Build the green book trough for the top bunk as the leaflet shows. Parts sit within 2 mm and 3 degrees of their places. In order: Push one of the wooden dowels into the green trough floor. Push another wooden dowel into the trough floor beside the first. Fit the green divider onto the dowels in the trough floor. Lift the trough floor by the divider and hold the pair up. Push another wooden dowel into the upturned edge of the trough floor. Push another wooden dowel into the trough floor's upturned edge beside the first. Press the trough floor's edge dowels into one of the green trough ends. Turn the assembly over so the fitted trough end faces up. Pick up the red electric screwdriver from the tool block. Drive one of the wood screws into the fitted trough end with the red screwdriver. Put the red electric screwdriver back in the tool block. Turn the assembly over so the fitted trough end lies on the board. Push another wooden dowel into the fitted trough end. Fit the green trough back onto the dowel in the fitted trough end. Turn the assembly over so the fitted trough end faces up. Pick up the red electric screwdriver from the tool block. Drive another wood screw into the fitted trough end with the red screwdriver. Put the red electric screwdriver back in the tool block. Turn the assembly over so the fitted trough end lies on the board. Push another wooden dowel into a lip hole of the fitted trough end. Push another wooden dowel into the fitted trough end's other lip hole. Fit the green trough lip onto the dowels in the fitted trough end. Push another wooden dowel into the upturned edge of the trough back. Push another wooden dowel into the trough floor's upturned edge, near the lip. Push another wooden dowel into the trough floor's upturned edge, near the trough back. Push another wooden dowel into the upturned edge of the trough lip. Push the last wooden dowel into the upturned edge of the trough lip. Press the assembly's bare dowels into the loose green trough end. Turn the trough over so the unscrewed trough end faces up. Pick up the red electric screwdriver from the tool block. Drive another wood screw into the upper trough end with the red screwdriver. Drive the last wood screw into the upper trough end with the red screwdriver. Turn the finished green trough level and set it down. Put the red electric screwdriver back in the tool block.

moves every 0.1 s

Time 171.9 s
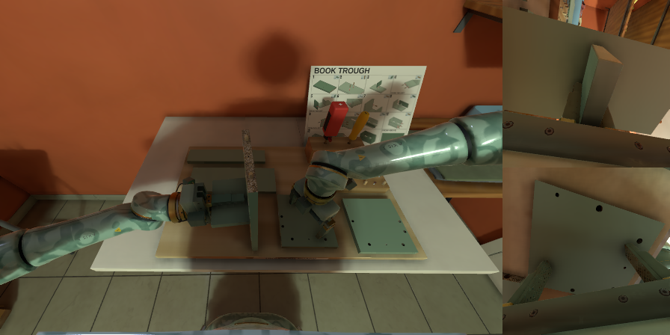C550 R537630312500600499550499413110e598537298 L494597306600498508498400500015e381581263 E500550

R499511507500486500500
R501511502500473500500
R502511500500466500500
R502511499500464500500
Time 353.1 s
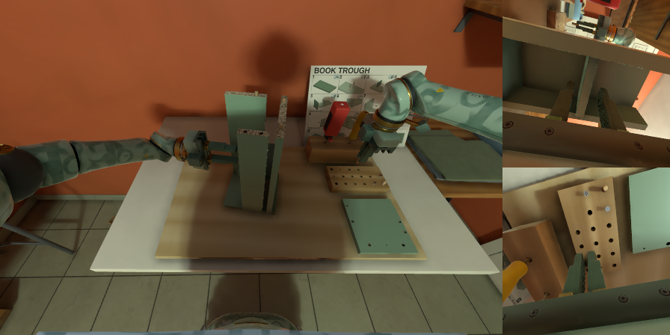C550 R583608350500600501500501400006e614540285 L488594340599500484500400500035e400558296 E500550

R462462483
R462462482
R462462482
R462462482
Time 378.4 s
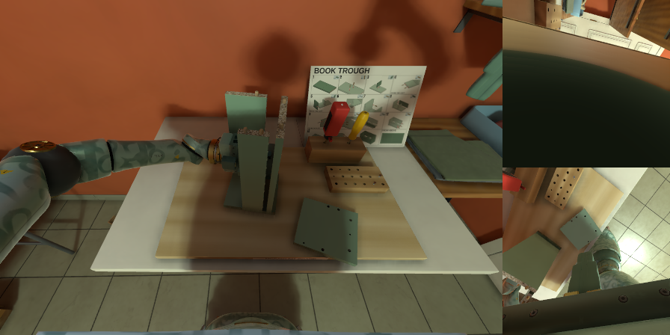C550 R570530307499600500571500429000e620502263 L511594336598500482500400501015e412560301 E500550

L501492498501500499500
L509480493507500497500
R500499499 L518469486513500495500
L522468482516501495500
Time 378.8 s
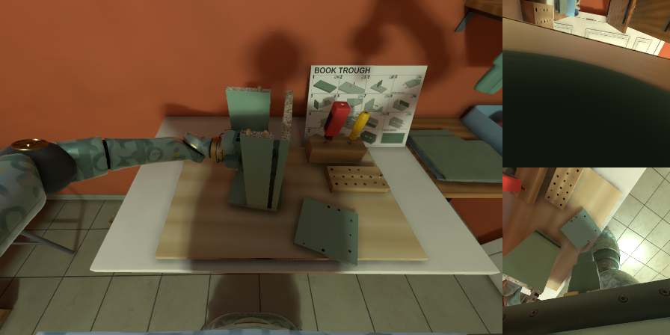C550 R570529307500600499571500429000e620501262 L513589334598499482498400493015e410558300 E500550

L521476482517501496500
L518483485518501495500
L516488487518500495500
L515490488518500495500
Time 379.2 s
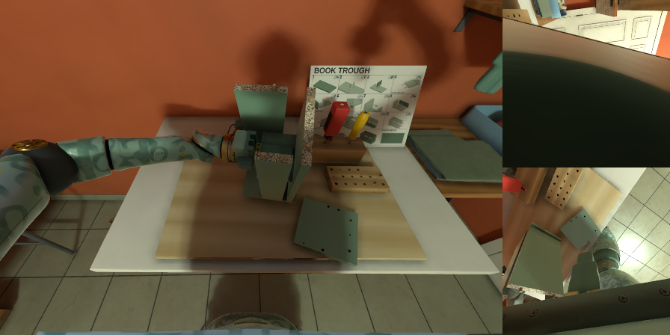C550 R570529307500600500571500429000e620501262 L523581327598497481490407464015e411560300 E500550

L514492488518501496500
L513494488518501496500
L512495489518500496500
L511496490518500495500
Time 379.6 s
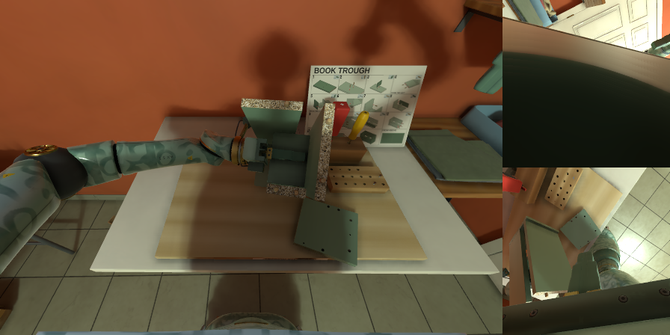C550 R570529307500600500571500429000e620501262 L528579323598496479485421440015e414563300 E500550

L511496490519500495500
L511496490519500496500
L511497490518500496500
L510498490518500496500
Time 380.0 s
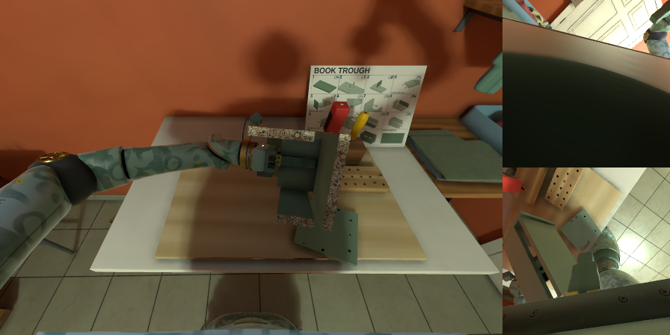C550 R570529307500600500571500429000e620501262 L533579319598496478480439423015e416566300 E500550

L510498491518500495500
L510498491519500495500
L510498491519500496500
L509498491518500496500
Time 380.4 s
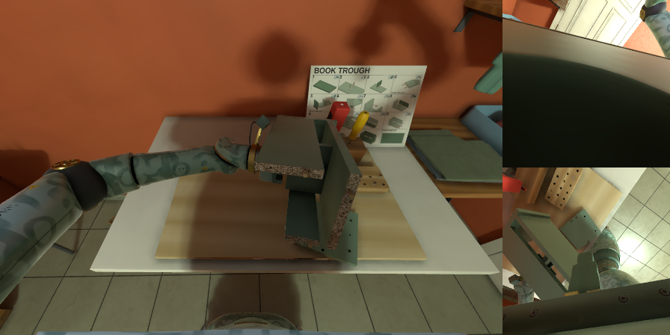C550 R570529307500600500571500429000e620501262 L538579316597495477476468408015e419570299 E500550

L509498491518500495500
L510498492519500495500
L510499492519500496500
L509498492519500496500
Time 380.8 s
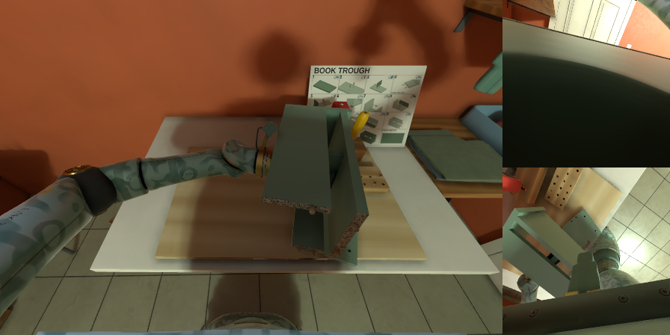C550 R570529307500600500571500429000e620501262 L542580313597495475475495403015e423573298 E500550

L509499491519501495500
L509499491519501495500
L509499492518500495500
L509498492518499495500
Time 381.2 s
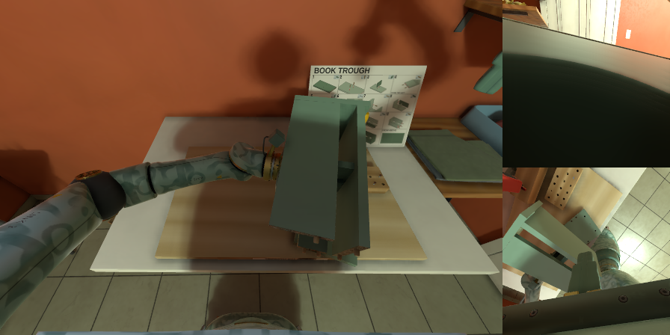C550 R570529307500600500571500429000e620501262 L546580309596495473475524406015e426576297 E500550

L508499492519500495500
L508499492519501495500
L509499492519500495500
L509499492518500495500
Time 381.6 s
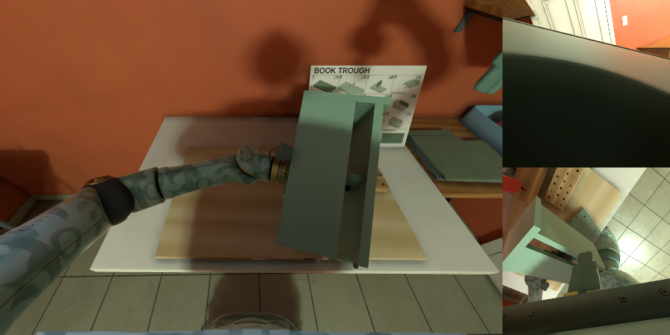C550 R570529307500600500571500429000e620501262 L549581307596495472477547415015e430578296 E500550

L509499492518500495500
L508499493519500495500
L508499493519500495500
L508500492518501495500
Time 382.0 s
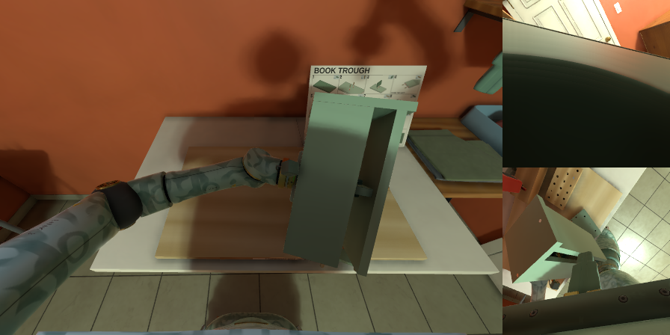C550 R570529307500600500571500429000e620501262 L554581304595496470482573434015e434581295 E500550

L508500492518501495500
L508500493518500495500
L507500493518500495500
L507502494518501495500
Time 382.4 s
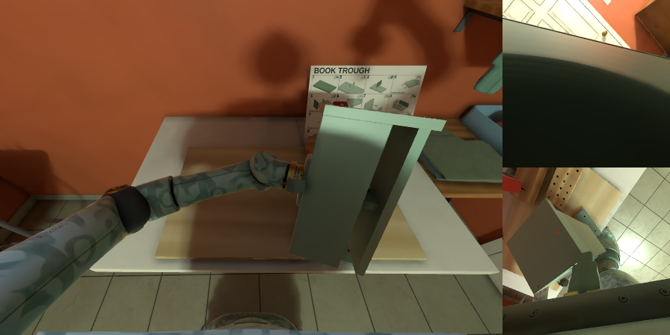C550 R570529307500600500571500429000e620501262 L557583301595497468488589457015e437583294 E500550

L507502494518501495500
L507503494518500495500
L506503494518500495500
L506504494518501495500
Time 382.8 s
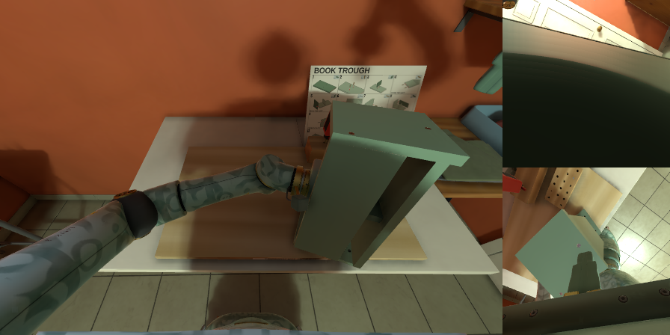C550 R570529307500600500571500429000e620501262 L560585299594499467495599483015e440584292 E500550

R499503499 L505506495516501496500
R499520499 L503508497510501498500
R500536499 L501508498
R500533500 L500504499500500500500
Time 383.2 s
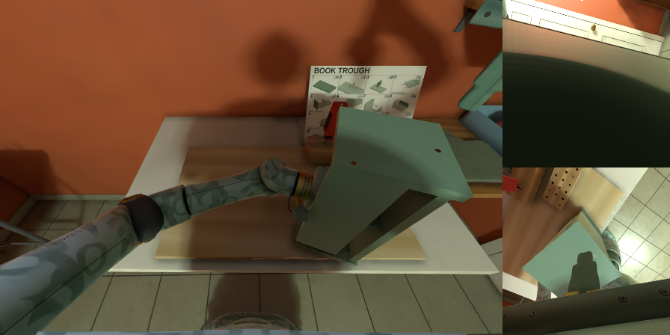C550 R570537307500600500571500429000e622506263 L562589298594501465499600500015e443586291 E500550

R499520499
R499508498
L499497499
hold
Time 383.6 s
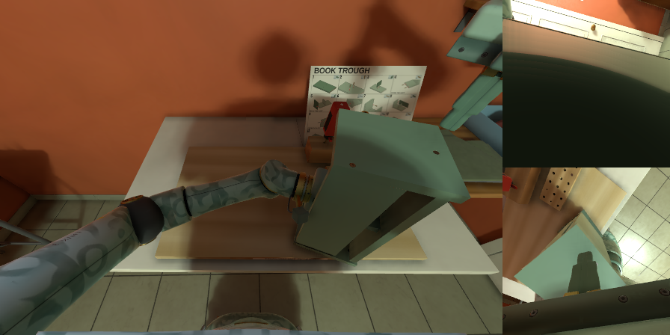C550 R570543307500600500571500429000e623509263 L562590298594500465499600499015e443586291 E500550

hold
hold
R499499499 L499497499501500499500
R498499499
hold
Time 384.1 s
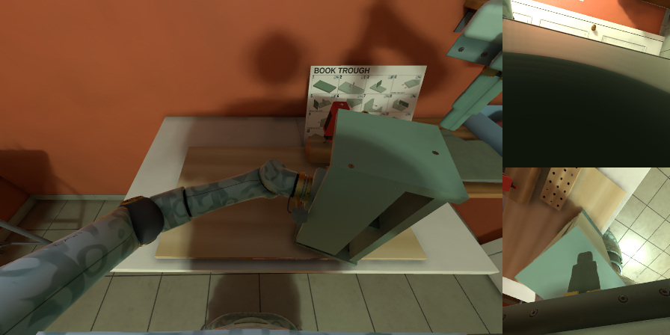C550 R570543307500600500571500429000e623509263 L562590298594500465500600500015e443587290 E500550

hold
R499499498
hold
hold
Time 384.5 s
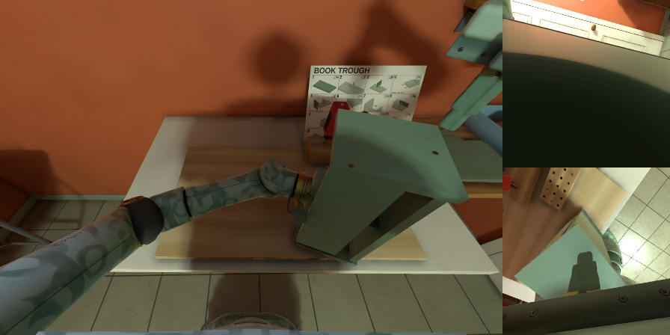C550 R570543307500600500571500429000e623509263 L562590298594500465500600500015e443587290 E500550

R500501499 L500499499500501501500
R500503500501501499500 L500500499
R500505500 L500502500
R500505499 L499503500501500500500
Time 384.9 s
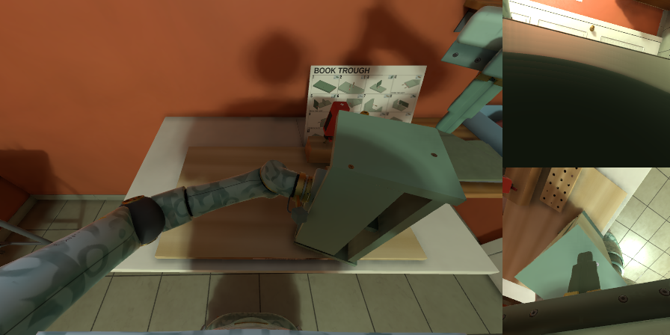C550 R570544307500600500570500429000e623510263 L562591298593501464499600500015e443587290 E500550

R500507499 L499503499
R500508499 L500502498
R499509499 L500501499
R499508499
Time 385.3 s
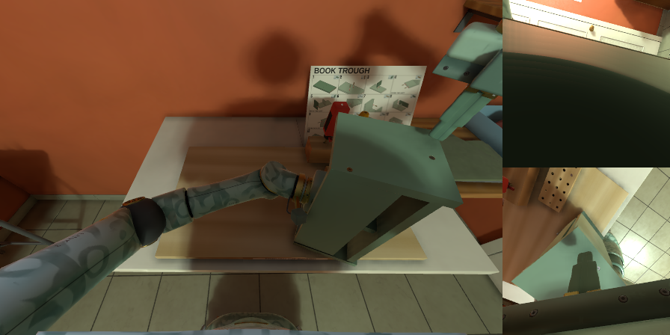C550 R570549307501600500570500429000e624512264 L562592298593501464499600501015e444587290 E500550

R500505499
hold
hold
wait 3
R501500500
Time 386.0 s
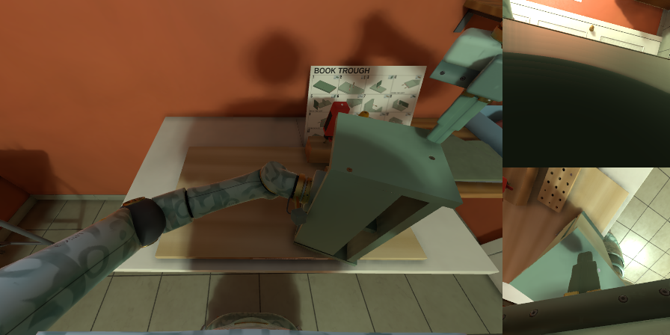C550 R570549307500600500570500429000e625512264 L562592298593501464499600501015e444587290 E500550

hold
hold
hold
R500505500 L500503500
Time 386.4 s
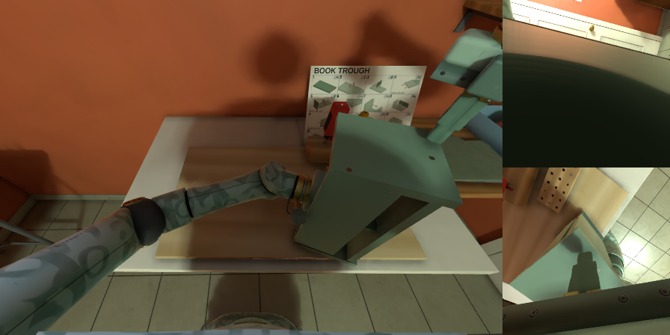C550 R570550308500600501570500429000e625512264 L562592298593501464500600501015e444587290 E500550

R500510500 L500506500
R500513500 L500508500
R500513500 L500510500
R500516500 L500511500
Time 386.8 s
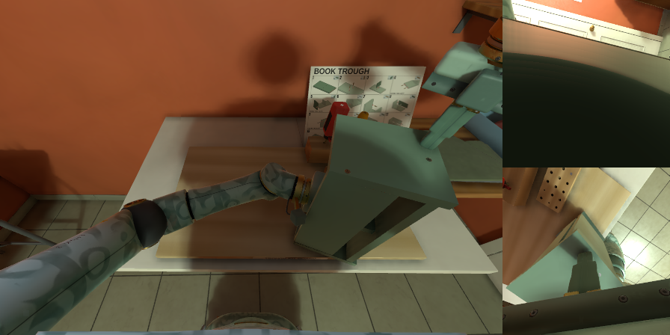C550 R570553308500600501570501429000e626514264 L562593299593500464500600501015e445588290 E500550

R501520500 L500512500
R501520500 L501511500
hold
R501501502500500500510 L501499502500500500500
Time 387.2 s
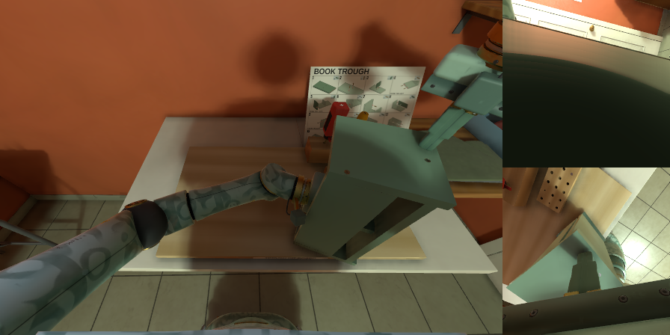C550 R570554308500600501570501429000e626515264 L562594299593500464500600501015e445588290 E500550

R501501502500500500505
hold
hold
hold
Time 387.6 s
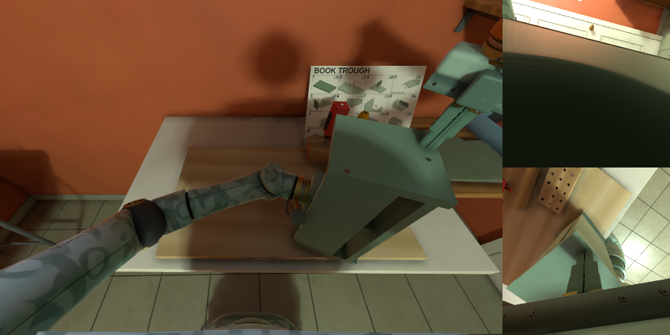C550 R570553308500600502570501429000e626515263 L562593298594501465500600501015e444588290 E500550

Le501496502
Le499488508
Le498482513
L501499499e499480515
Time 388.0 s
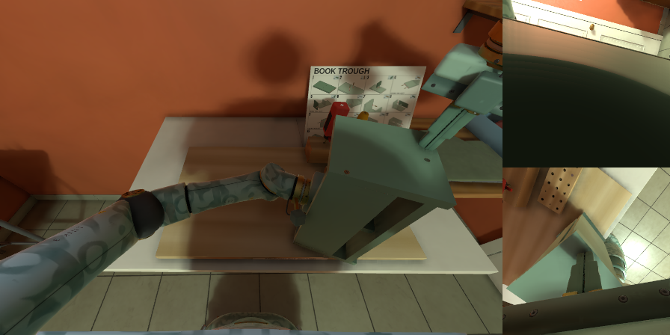C550 R570554308500600502570501429000e626515263 L562594299594500465500600501015e443584293 E500550

Le500480515
Le502479514
Le504479512
Le505479511
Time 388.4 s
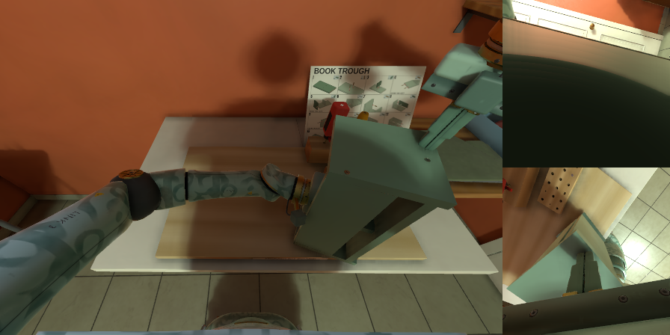C550 R570554308500600502570501429000e626515263 L562594299594500466500600500015e443576298 E500550

Le506479511
Le507479510
Le509478509
Le509482507
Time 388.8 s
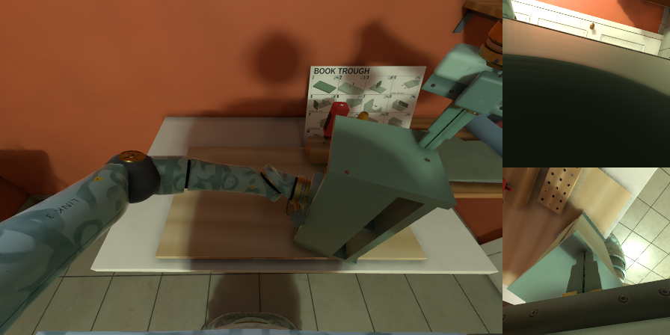C550 R570554308500600502570501429000e626515263 L561594299594500466500600500015e444567302 E500550

hold
L501499499
hold
hold
R500486499
